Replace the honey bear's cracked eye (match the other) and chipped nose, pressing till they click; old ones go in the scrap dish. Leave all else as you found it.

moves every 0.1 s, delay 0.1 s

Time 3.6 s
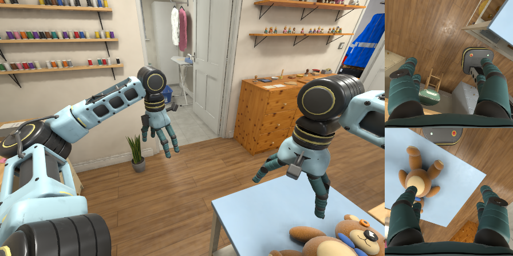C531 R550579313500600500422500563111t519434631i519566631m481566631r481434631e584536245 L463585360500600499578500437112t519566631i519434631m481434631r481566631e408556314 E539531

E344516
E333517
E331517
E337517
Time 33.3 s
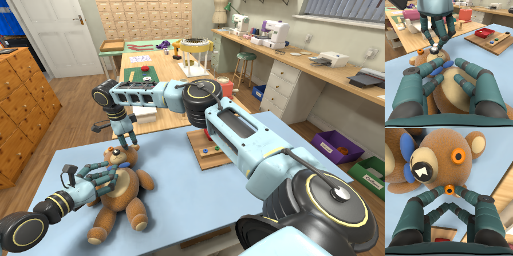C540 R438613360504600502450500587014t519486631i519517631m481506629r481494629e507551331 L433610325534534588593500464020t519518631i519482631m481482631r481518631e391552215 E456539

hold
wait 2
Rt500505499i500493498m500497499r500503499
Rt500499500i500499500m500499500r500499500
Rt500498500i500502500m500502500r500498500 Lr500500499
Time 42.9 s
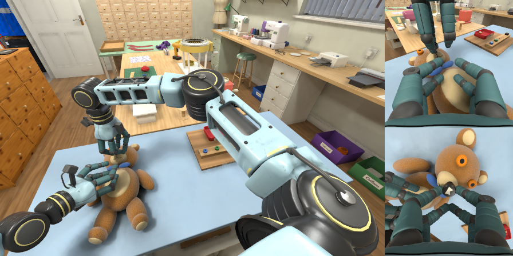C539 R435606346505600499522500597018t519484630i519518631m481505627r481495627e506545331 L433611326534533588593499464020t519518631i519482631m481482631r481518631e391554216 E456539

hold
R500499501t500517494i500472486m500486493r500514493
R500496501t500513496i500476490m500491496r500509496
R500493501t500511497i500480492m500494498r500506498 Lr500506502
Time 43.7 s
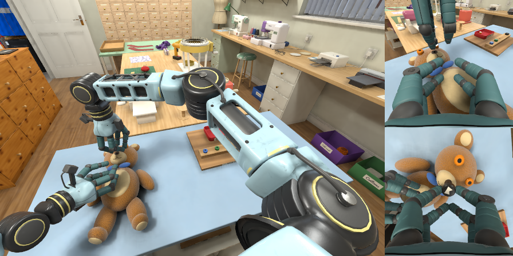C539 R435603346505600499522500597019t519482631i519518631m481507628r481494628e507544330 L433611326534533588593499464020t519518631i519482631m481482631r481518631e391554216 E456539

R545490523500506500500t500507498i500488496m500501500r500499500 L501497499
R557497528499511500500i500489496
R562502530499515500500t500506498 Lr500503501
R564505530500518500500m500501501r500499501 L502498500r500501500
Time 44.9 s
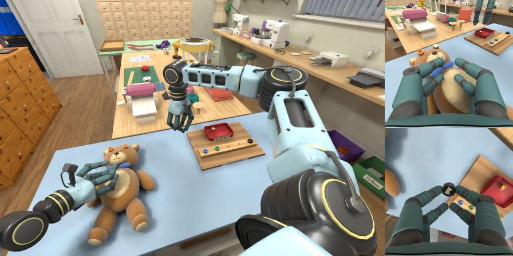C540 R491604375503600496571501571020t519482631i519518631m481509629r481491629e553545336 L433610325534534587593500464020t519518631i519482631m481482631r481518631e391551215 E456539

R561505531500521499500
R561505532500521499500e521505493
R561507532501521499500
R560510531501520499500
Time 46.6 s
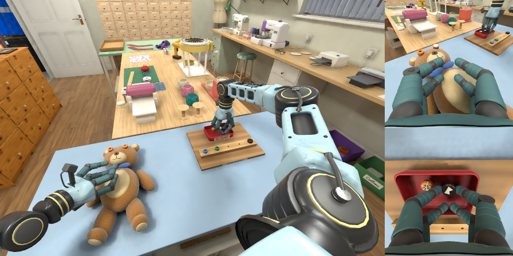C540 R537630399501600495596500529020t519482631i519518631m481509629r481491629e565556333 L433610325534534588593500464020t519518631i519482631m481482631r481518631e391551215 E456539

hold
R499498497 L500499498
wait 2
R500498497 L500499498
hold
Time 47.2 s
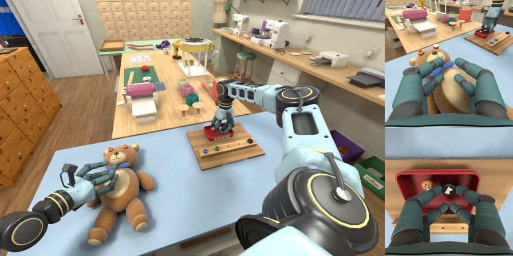C540 R536630399501600495596500529020t519482631i519518631m481509629r481491629e565556333 L433610325534534588593500464020t519518631i519482631m481482631r481518631e391551215 E456539

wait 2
Rt500504499i500494498
R500499499t500501500i500499500
Rt500498500i500502500m500502500r500498500
Rt500496500i500503500m500504500r500496500
Rt500493500i500506500m500510501r500490501
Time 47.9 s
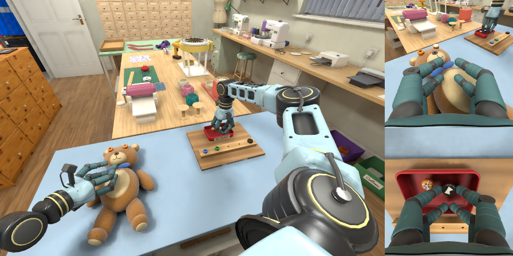C540 R536630399501600495596500529022t519481632i519520631m481509629r481491629e566556333 L433610325534534588593500464020t519518631i519482631m481482631r481518631e391551215 E456539

Ri500506500m500511502r500488502
Rt500498500i500502500m500510502r500490502
Rm500507501r500493501
R500497498r500496501
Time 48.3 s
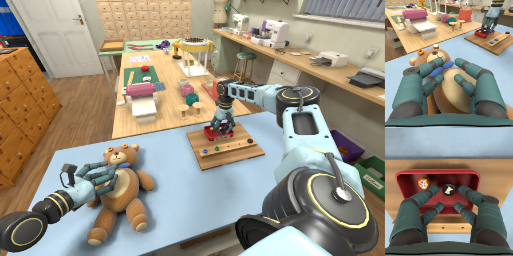C540 R536630399501600495596500529034t519475632i519525631m481519630r481480630e566556333 L433610325534534588593500464020t519518631i519482631m481482631r481518631e391551215 E456539

R500490498
R502481497
R507469494500497500500m500501500r500499500
R516465488500493500500r500499500
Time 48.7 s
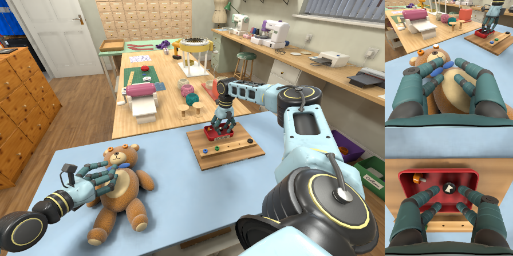C540 R536627399501600495596500529032t519476632i519524631m481523631r481477631e566555333 L433610325534534587593500464020t519518631i519482631m481482631r481518631e391551215 E456539

R528470480500487500500
R539480474500482500500
R546490470500479500500
R547495469500479500500
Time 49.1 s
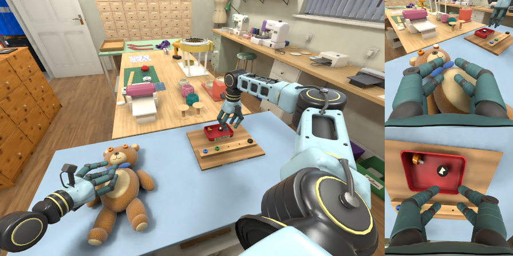C540 R544617394502600496591500541032t519476632i519524631m481524631r481476631e577555327 L433610325534534587593500464020t519518631i519482631m481482631r481518631e391551215 E456539

R545498470499480500500e533517468
R541499472499481499500e527517471
R536501475499483499500
R531504478499487500500
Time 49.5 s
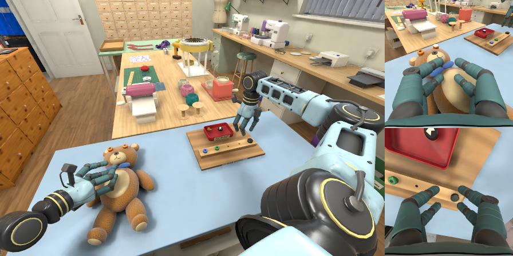C540 R559616385503600497579500561032t519476632i519524631m481524631r481476631e589560316 L433610325534534587593500464020t519518631i519482631m481482631r481518631e391551215 E456539

R524509483499491500500
R516512488
R508512493
R503510496
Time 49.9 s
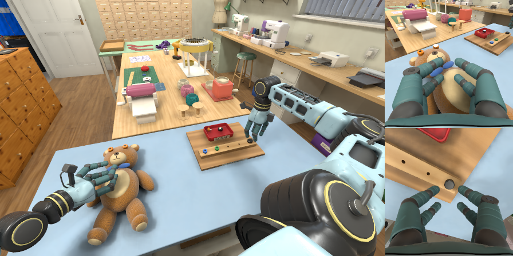C540 R568620379503600496571500570032t519476632i519524631m481524631r481476631e595564309 L433610325534534588593500464020t519518631i519482631m481482631r481518631e391552215 E456539

hold
hold
hold
R500499499
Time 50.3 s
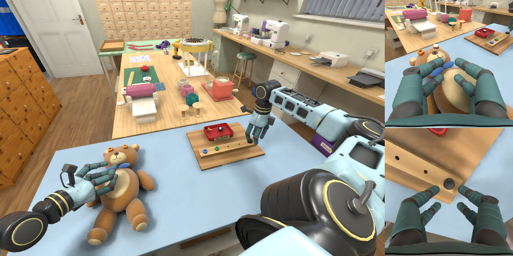C540 R569622378503600496571500570032t519476632i519524631m481524631r481476631e595564309 L433610325534534588593500464020t519518631i519482631m481482631r481518631e391552215 E456539

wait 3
R500504498
R500509498
R501514498
R501514498
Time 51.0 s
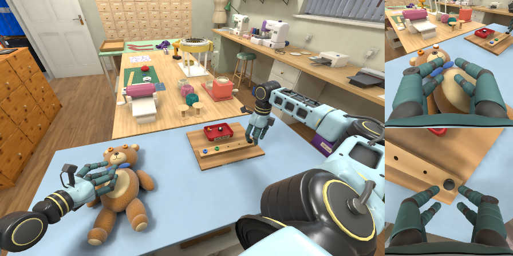C540 R569623378503600496571500570032t519476632i519524631m481524631r481476631e595564309 L433610325534534588593500464020t519518631i519482631m481482631r481518631e391552215 E456539

R500512499
R500508499
hold
hold
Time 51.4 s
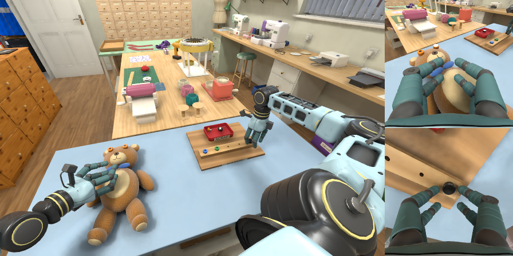C540 R569628378503600496571500570032t519476632i519524631m481524631r481476631e595564309 L433610325534534588593500464020t519518631i519482631m481482631r481518631e391552215 E456539

R500501498
Rt500500499
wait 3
Rt500505501i500494500m500495501r500506500
Rt500511501i500488500m500489501r500511500
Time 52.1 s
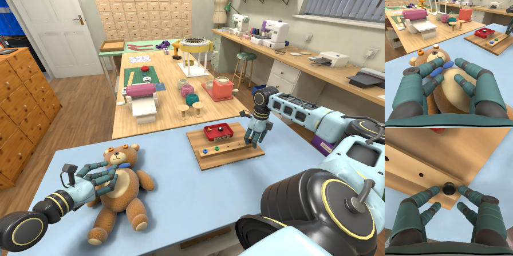C540 R569628378503600497571500570032t519476631i519525631m481524631r481476631e595564309 L433610325534534588593500464020t519518631i519482631m481482631r481518631e391552215 E456539

Rt500506500i500493500m500494500r500506500
Rt500504498i500492498m500493498r500507498
Rt500504498i500492497m500495498r500506498
Rt500506498i500491497m500494498r500507498
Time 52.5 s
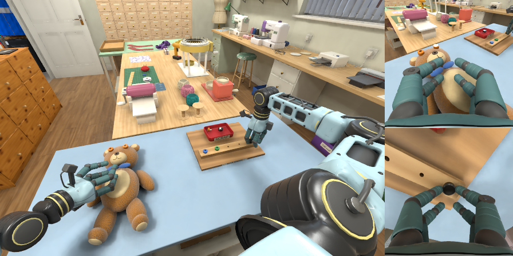C540 R569628378503600497571500570021t519482631i519519631m481515630r481485630e595564309 L433610325534534588593500464020t519518631i519482631m481482631r481518631e391552215 E456539

Ri500492498m500496499
Rt500505499r500502499
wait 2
R500499499
R500496499
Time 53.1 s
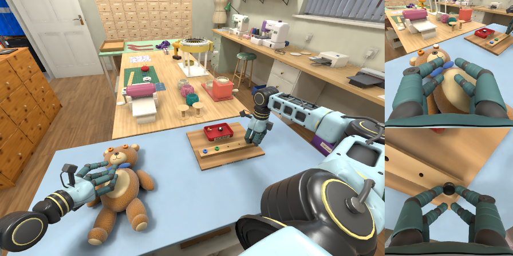C540 R569628378503600497571500570020t519482631i519519631m481511629r481490629e595564309 L433610325534534588593500464020t519518631i519482631m481482631r481518631e391552215 E456539

R500492499
R500487499
R500479498
R499469498500499500500e500503499
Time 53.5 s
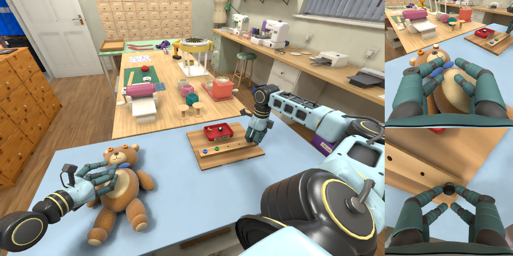C540 R569625378503600496571500570020t519482631i519519631m481511629r481490629e595564309 L433610325534534587593500464020t519518631i519482631m481482631r481518631e391552215 E456539

R491459496500498500500
R479453493500497500500
R463458489500495499500
R449468486500493499500
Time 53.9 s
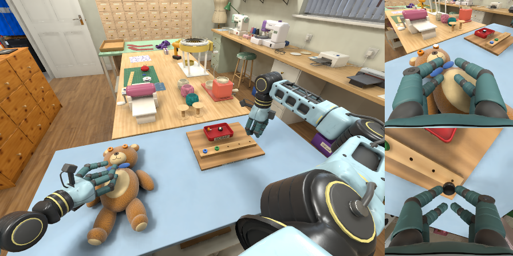C540 R565612377503600497569500572020t519482631i519519631m481511629r481490629e595564309 L433610325534534588593500464020t519518631i519482631m481482631r481518631e391551215 E456539

R440479484500491500500
R437486483499490500500
R436490482499490500500
R435491481499490501500
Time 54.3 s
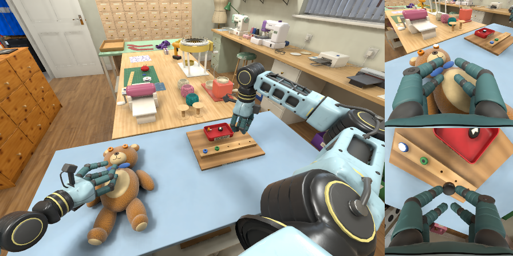C540 R546605372505600497562499579020t519482631i519519631m481511629r481490629e592561314 L433610325534534588593500464020t519518631i519482631m481482631r481518631e391551215 E456539

R434492481500491501500
R434492481500491501500
R434491482500491501500
R434491482500490501500
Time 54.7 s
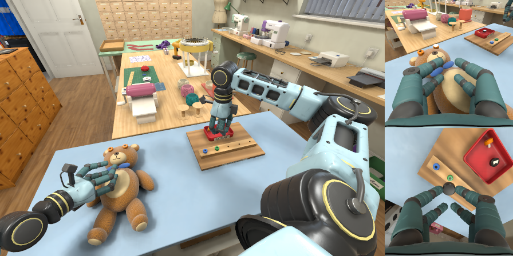C540 R522602366505600498552499586020t519482631i519519631m481511629r481490629e581555324 L433610325534534588593500464020t519518631i519482631m481482631r481518631e391551215 E456539

R434491482500490501500e458480526
R434492482500490501500e455477524
R434491482500490501500
R434491482500490501500
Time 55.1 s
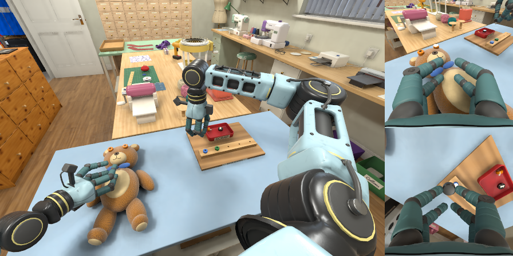C540 R502599361505600498543499590020t519482631i519519631m481511629r481490629e571550330 L433610325534534588593500464020t519518631i519482631m481482631r481518631e391551215 E456539

R434491482500491501500
R434492482500491501500
R434492482499491501500
R434492482500490501500e440486504
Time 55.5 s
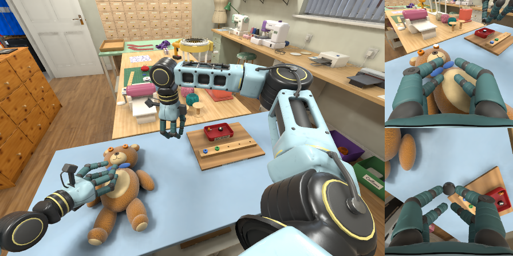C540 R478596355506600499531500595020t519482631i519519631m481511629r481490629e549543337 L433610325534534588593500464020t519518631i519482631m481482631r481518631e391551215 E456539

R435492482500492501500
R436493482500493501500
R440496483
R445500484
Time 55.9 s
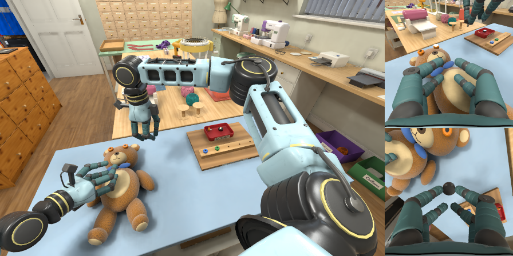C540 R457594350506600498523500597020t519482631i519519631m481511629r481490629e529539336 L433610325534534588593500464020t519518631i519482631m481482631r481518631e392551215 E456539

R452505486501499501500
R459509487
R467511490
R474512492
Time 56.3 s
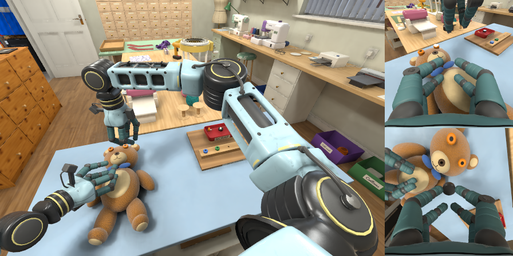C540 R444596346506600499523500597020t519482631i519519631m481511629r481490629e518540334 L433610325534534588593500464020t519518631i519482631m481482631r481518631e392551215 E456539

R482510494
R488508495
R494504497
hold
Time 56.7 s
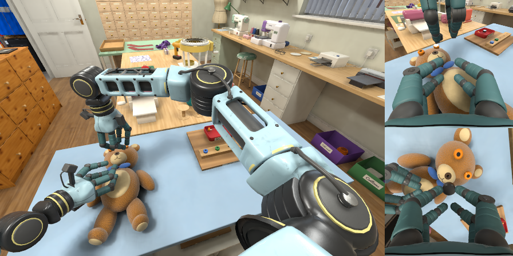C540 R438599345505600499523500597020t519482631i519519631m481511629r481490629e511542331 L433610325534534588593500464020t519518631i519482631m481482631r481518631e392551215 E456539

R500500499
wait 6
R502500500
hold
hold
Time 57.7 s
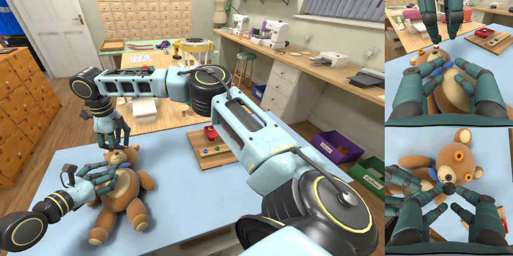C540 R437600345505600499523500597020t519482631i519519631m481511629r481490629e510543331 L433610325534534588593500464020t519518631i519482631m481482631r481518631e392551215 E456539

hold
hold
R497506499
R494512500e490505496
R494516500e489506496
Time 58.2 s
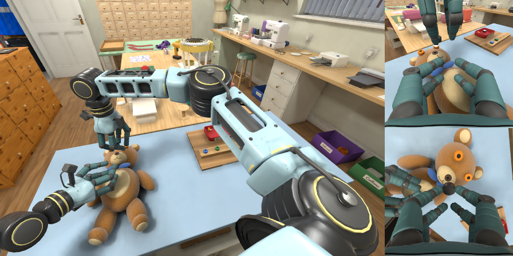C540 R437601345505600499523500597020t519482631i519519631m481511629r481490629e510543331 L433610325534534588593500464020t519518631i519482631m481482631r481518631e392551215 E456539

R496515500
R499511499
R500506499
R500504499
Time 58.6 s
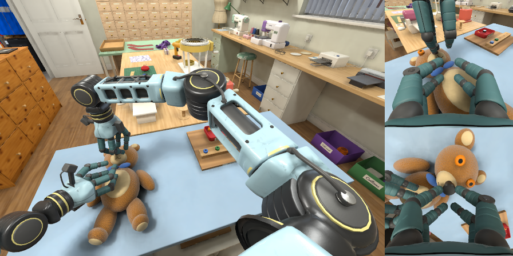C540 R435605345505600499523500597020t519482631i519519631m481511629r481490629e508545330 L433610325534534588593500464020t519518631i519482631m481482631r481518631e392551215 E456539

hold
R501502499
hold
hold
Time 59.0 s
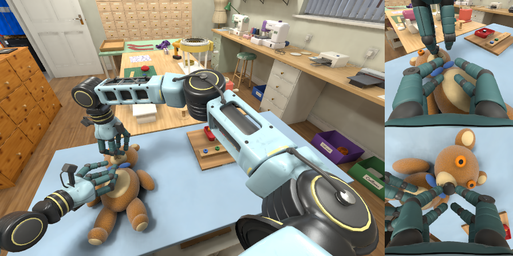C540 R435607345505600499523500597020t519482631i519519631m481511629r481490629e508545330 L433610325534534588593500464020t519518631i519482631m481482631r481518631e392551215 E456539

hold
R501501499t500506498i500489496m500498499r500502499 L501501499
R501503499t500508498i500486496m500496499r500504499 L501503499
R501505499i500486495m500495498r500505498 L501503499
